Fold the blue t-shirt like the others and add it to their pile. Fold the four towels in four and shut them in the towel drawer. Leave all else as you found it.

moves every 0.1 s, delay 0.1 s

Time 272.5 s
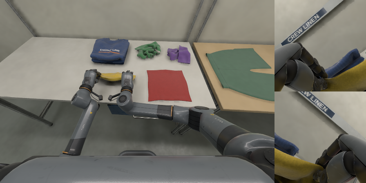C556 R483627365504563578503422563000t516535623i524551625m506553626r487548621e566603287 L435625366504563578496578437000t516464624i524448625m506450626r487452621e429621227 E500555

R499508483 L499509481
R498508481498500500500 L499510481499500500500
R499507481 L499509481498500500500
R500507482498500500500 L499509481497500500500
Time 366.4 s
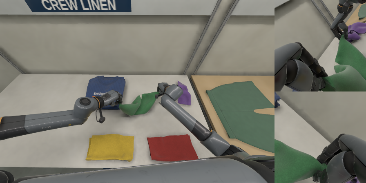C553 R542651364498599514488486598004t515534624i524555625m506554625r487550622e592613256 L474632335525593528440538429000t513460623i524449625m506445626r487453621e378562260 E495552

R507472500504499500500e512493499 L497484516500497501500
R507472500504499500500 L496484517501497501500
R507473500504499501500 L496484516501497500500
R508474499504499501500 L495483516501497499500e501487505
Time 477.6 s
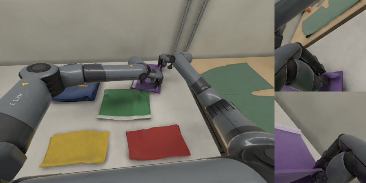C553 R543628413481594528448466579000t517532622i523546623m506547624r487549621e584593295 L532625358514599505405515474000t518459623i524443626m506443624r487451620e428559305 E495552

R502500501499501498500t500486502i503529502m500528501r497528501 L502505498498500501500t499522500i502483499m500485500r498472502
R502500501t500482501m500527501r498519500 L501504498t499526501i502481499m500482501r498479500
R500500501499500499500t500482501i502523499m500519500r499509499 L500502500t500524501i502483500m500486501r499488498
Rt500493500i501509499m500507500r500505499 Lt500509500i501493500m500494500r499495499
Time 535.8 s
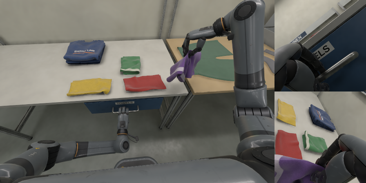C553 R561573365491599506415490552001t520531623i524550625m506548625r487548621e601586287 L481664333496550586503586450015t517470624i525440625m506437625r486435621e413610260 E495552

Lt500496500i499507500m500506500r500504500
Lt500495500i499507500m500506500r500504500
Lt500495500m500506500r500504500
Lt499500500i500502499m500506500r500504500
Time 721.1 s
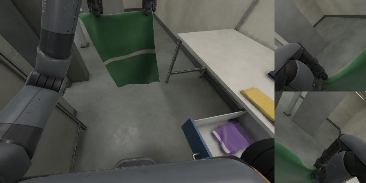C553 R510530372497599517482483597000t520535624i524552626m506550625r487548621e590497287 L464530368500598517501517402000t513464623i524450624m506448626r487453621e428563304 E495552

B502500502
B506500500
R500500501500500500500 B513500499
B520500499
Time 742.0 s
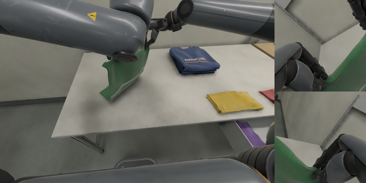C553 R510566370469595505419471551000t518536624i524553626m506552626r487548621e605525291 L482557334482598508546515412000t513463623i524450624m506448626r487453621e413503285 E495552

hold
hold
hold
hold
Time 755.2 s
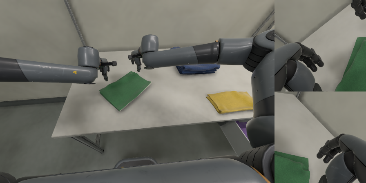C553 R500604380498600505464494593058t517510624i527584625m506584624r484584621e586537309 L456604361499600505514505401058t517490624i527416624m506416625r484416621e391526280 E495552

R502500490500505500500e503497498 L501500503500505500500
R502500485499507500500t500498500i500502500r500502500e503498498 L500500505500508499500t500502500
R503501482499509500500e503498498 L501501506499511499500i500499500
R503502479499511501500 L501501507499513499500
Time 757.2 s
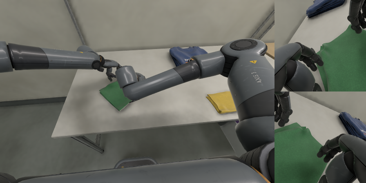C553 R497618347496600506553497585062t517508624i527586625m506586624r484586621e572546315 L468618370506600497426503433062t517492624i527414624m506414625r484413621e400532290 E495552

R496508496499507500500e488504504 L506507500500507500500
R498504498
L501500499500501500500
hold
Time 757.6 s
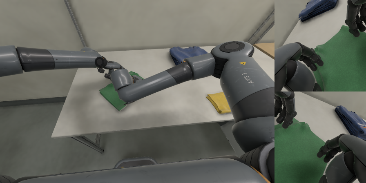C553 R495620346497600506558497582062t517508624i527586625m506586624r484586621e569548316 L470620370507600496422503438062t517492624i527414624m506414625r484413621e400535291 E495552

L500500500
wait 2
R500502500 L500503500
R500505500501500501500 L500505500
R500508500 L499508500
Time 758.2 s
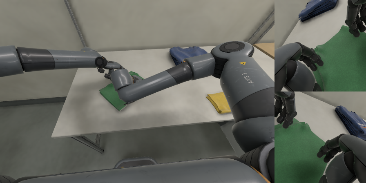C553 R495620346496600506558497582062t517508624i527586625m506586624r484586621e569548316 L470620370507600496422503437062t517492624i527414624m506414625r484413621e400536291 E495552

R500510500 L499510500e503501503
R500512500 L500512500
R500513500 L500512501500500501500
R500513500 L500513500
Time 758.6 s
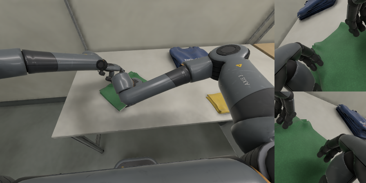C553 R495625346496600506558497582062t517508624i527586625m506586624r484586621e569551316 L469625370506600496422503437062t517492624i527414624m506414625r484413621e401538292 E495552

R500511500500500501500 L500511500
R500509500 L499509500
R500506500 L499506500
L500503500
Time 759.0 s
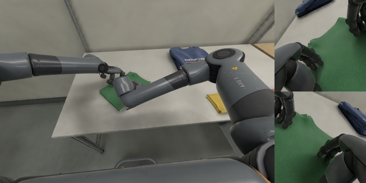C553 R495630346495600506558498582062t517508624i527586625m506586624r484586621e568553316 L469630370506600496422502437062t517492624i527414624m506414625r484413621e402540293 E495552

hold
hold
hold
R500502500 L500502500
R500504500 L500503499m500500499
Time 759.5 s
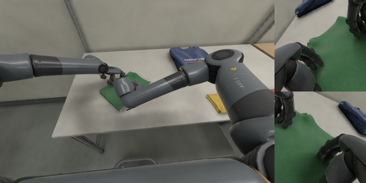C553 R495630346495600506558498582062t517508624i527586625m506586624r484586621e568554316 L469630370506600496422502437062t517492624i527414624m506414625r484413621e402540293 E495552

R500504500 L500503499
R500504501 L500503500
R500505501 L500503500
L500504500
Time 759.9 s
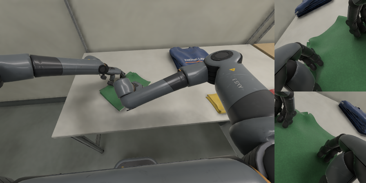C553 R495632346495600506558498582062t517507624i527586625m506586624r484586621e568555316 L469631371506600496422502437062t517492624i527414624m506413624r484413621e402540294 E495552

Lt500501500m500501501
R500504501 L500504500
L500505500
Rm500501501 Li500499501m500500501
Rt501499500
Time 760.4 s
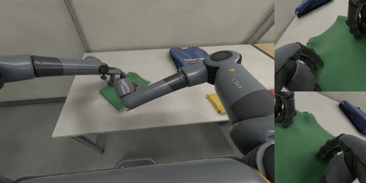C553 R495632347495600507558497582062t517507623i527586625m506586625r484586621e568555317 L469631371506600497422503437062t517493624i527415625m506414624r484413621e402541294 E495552

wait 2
Rr500501499
R500505501 L499505499499500500500t500497500m500501501r500505500
R500505501500500500500 L499505499500500500500t500492500i500502500m500502500
R500504500 Lt501488500i500505500m500504500
L500506500499500500500t501490499i500504499r500502500
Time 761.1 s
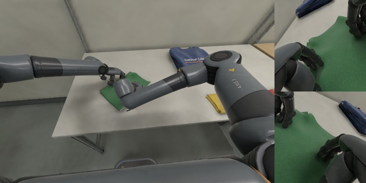C553 R495632346495600507558497582062t517507623i527586625m506586625r484587620e568555317 L469631371507600498422504437056t517488624i527416625m506414624r484418621e402541294 E495552

R500505501r500500501 Lt500495500m500505500r500503500
Li500503500m500505500r500505500
Lt500499500m500505500r500505500
R500504501 Li500502500r500504500
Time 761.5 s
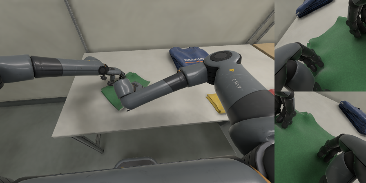C553 R495632346495600507558497582062t517507623i527586625m506586625r484586621e568555317 L470631371507600498422504437050t517484624i527419625m506417624r485423621e402541294 E495552

Lt500500499m500504500
Lr500502500
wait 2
Rt500505500i500495500m500495500r500495500 Lt500491500i500506500m500506500
Lt502476496i499514498m500510499
R500505501t500505500i500495500m500495500 Lt503462489i498522495m500515497
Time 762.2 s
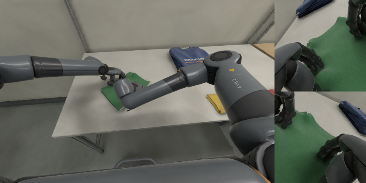C553 R495632346495600507558497582060t517508623i527584625m506585625r484584621e568555317 L470631371507600498422504437044t517482623i526422625m506420624r485425621e402541294 E495552

Rt500505500i500495500m500495500r500495500 Lt504463486i498523494m500516497r500504500
Rt500505500i500495500m500495500r500495500 L499506500t503475489i499518495m500514497r501507500
Rt500505500i500495500m500495500r500495500 L499505500t502484493i499515496m500512498r501509500
Rt500505500i500495500m500495500r500495500 Lt503484492i499516495m500512498r501507500
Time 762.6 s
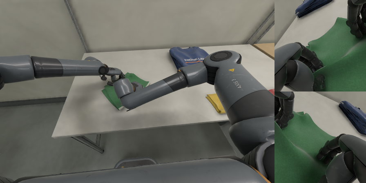C553 R495632347495600507558497582051t517511623i526579625m506580624r485579621e568555316 L470632371507600498422504437004t518454617i525437622m506432622r485430621e402541294 E495552

Rt500505500i500495500m500495500r500495500 Lt503482491i499517494m500513497r501506500
Rt500505500i500495500m500495500r500495500 L498506500t503481491i499518494m500514497r500505500
Rt500505500i500495500m500495500r500495500 Lt503480490m500514496
Rt500505500i499495500m500495500r500495500 Li498519494m500515496r500503499
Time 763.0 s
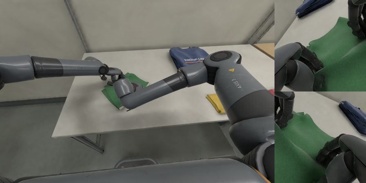C553 R495632347495600507557497582043t517514623i526574625m506575624r485573621e568555317 L470632371507600498422504437002t518454618i525438623m506434624r486438621e402541294 E495552

Rt500505500i499494500m500495500r500495500 Lt503478488i498520492m500515495r500503499
Rt500505500i499494500m500496500r500495500 Lm500515495
Rt500506500i499494500m500496500r500495500 Lt504477488i498520492m500516495r500503500
Ri499493500m500496501r500495500 L498506499
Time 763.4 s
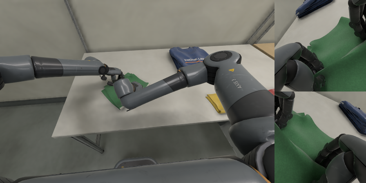C553 R495632347495600507557497582036t517517624i525568625m506570624r486567621e568555317 L470631371507600498422504437002t518455618i525438624m506435624r486440621e402541294 E495552

Rt500506500i499493500m500496501r500495500
Rt500506500i499492499m500496500r500495500 Lt504476487i498521491m500516494r500503499
Rt500506500i499492499m500495500r500494500
Rt500507500i499492499m500495500r501494500
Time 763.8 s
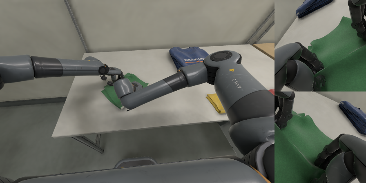C553 R495632347495600507558497582025t517521624i525561625m506566624r486561621e568555317 L470631371507600498422504437001t518454618i525438624m506436625r486441621e402541294 E495552

Rt500507499m500495500r501494500 Li498522491
Rt500508499i499493499m500495500r501494500
Rt500508499i499493499m500495500r501494500
Rm500495500r501494499 Lm500516494
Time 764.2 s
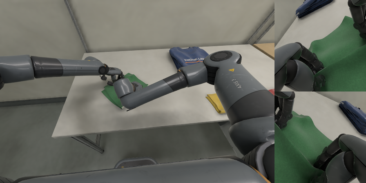C553 R495632347495600507558497582015t517526624i524555625m506560624r487554621e568555317 L470631371507600498422504437001t518455619i525438624m506436625r486441621e402541294 E495552

Rt500501500i499493499m500495500r501494499 L498506499t504475486
Rm500495500
Ri500498499m500495500 Lr500503500
Rt501505499i500497499m500499499
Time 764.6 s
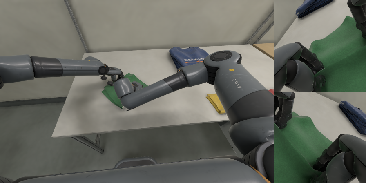C553 R495632347495600507558497582012t516525624i524551625m506556625r487548621e568555316 L470631371507600498422504437001t518455619i525438624m506436625r486441621e402541294 E495552

Rt502521495i499489496m500496498 Lm500516494
Rt504536487i498480491m500491495
Rt506544479i498474487m500488494
Rt506542479i498474486m500488494 L498506500
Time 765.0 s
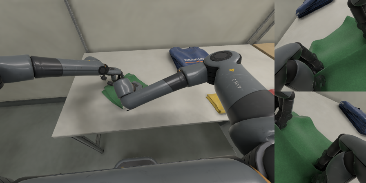C553 R495632347495600507558497582005t517530624i524551625m506553624r487548621e568555317 L470631371507600498422504437001t518455619i525438624m506436625r486442622e402541294 E495552

hold
R501505500t506541479i498473486m500488495
Rt506542479
hold
Rm500487494
Rt506543478
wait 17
R501502500 L498504499
R501499500499500499500 L498500499
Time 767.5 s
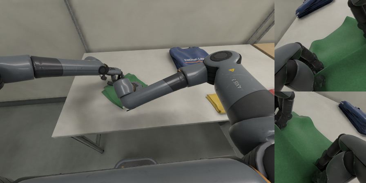C553 R495632347495600507558497582003t517531623i524551625m506551624r487548621e568555317 L470631371507600498422504437001t518455619i525438624m506436625r486442622e402541294 E495552

R500493500 L498495499
R500487499 L498489500499500501500
R501483499 L499484500i498523490m500516493r500502499
R501481499500500499500 L500481499499500500500
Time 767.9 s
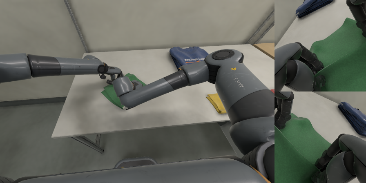C553 R495628346496600506558497582003t517531623i524551625m506551624r487548621e569552316 L469628370506600496422503437001t518455619i525438624m506437625r487443622e401538292 E495552

R500480500499500499500 L500480499
R500480500 L500481500
R500480500e502486500 L500481500
R500481500500499500500 L501480500500499501500t504474485
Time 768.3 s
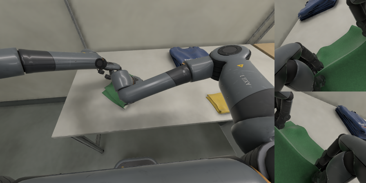C553 R495619346496600506558498582003t516531623i524551625m506551624r487548621e570548316 L469620370506600496422502437001t518455619i525439624m506437625r487443622e399535290 E495552

R500481500 L500480500
R501481500500499500500 L500481499499499500500e500489497
R501481500 L500481499
R500480500 L500480500
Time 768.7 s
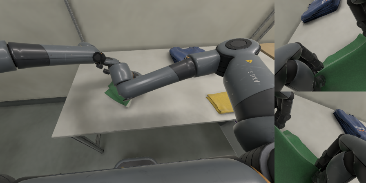C553 R495611346496600506557497582003t517531623i524551625m506551624r487548621e571544316 L469611370506600495423501436001t518455619i525439624m506437625r487443622e399530289 E495552

R500480500499499500500 L500481500
R501480501 L500480500500499500500
R501481501 L500480500
R500481500500499500500e503487498 L500480500
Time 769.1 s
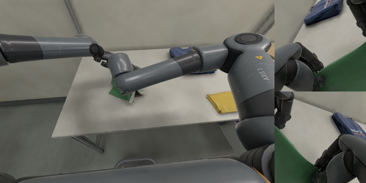C553 R495602346496600505556498583003t517531623i524551625m506551624r487548621e573540315 L469602370506600495424501435001t518455619i525439624m506437625r487443622e398527287 E495552

R500482500e502488498 L500482500
R500483500 L500484499500499500500
R500488500 L500487500e501492498
R500491500500499500500 L500491500
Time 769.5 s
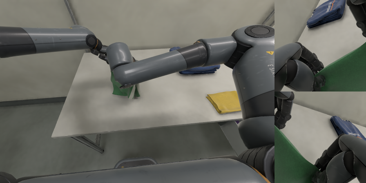C553 R495594347496600505555498583003t517531623i524551625m506551624r487548621e573536314 L469595370506600495424501435001t518455619i525439624m506437625r487443622e398524285 E495552

L500496500
R501499500 L500499500
hold
R500500500
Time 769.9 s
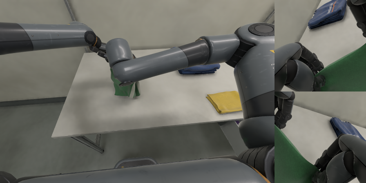C553 R496593347496600505555498584003t517531623i524551625m506551624r487548621e574535314 L469593370506600495424501435001t518455619i525439624m506437625r487443622e398523285 E495552

hold
hold
hold
R501501499 L501501499
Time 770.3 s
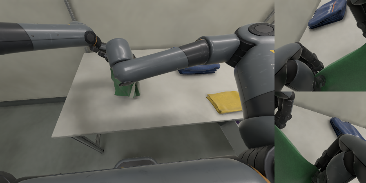C553 R495593347496600505555498584003t517531623i524551625m506551624r487548621e574536314 L469593370506600495424501435001t518455619i525439624m506437625r487443622e398523285 E495552

R502503498 L502503498
R503506497 L503505497
R503507497 L503507496
R504508496 L504508496
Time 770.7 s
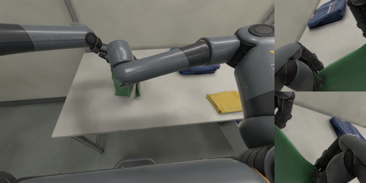C553 R496595346496600505555498584003t517531623i524551625m506551624r487548621e575537314 L470595369506600495424501435001t518455619i525439624m506437625r487443622e398524285 E495552

R504509496 L504509496
R504510496 L505510496
R504510496 L505510496
R504510496 L504510496
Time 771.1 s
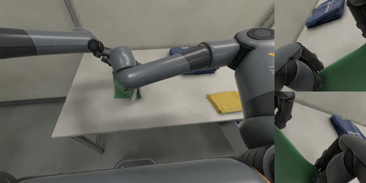C553 R498599344496600505555498584003t517531623i524551625m506551624r487548621e576539314 L472599367506600495424501435001t518455619i525439624m506437625r487443622e398525286 E495552

R504510496500500501500 L504510496
R504510495 L504509496
R504509496 L504509495
R504510496 L504510496e503498502
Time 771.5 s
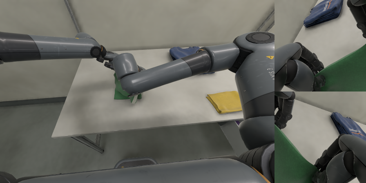C553 R500603342495600505555499584003t517531623i524551625m506551624r487548621e578541313 L473603365506600495424501435001t518455619i525439624m506437625r487443622e398525286 E495552

R504510496 L504510497
R504510496 L504510496
R504510496 L504510496
R503509497 L503509497
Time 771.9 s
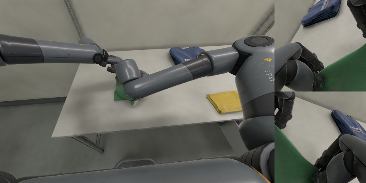C553 R501608341495600505555499584003t517531623i524551625m506551624r487548621e579543313 L475608364506600495424501435001t518455619i525439624m506437625r487443622e399525287 E495552

R503508498e501500499 L503508497
R502507498 L502507497e502501502
R501504498 L501504498
R501501499
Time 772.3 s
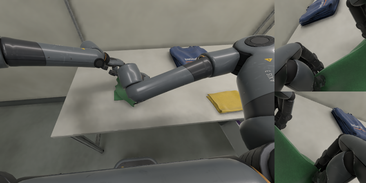C553 R503610340495600505555499584003t517531623i524551625m506551624r487548621e579542313 L476610362506600495424501435001t518455619i525439624m506437625r487443622e400525288 E495552

hold
L500500500
hold
hold
R500496500 L500496500
